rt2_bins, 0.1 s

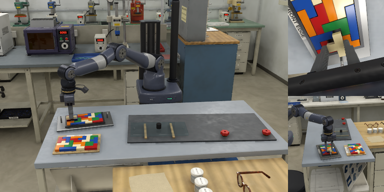R 525 -491 54, 0 0 -100, 99 13 0, 35. Base. Camera 1923 -259 716, -92 9 -38, 10 99 0

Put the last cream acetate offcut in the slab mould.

0 128 128 128 128 128 128 186 128 128 128
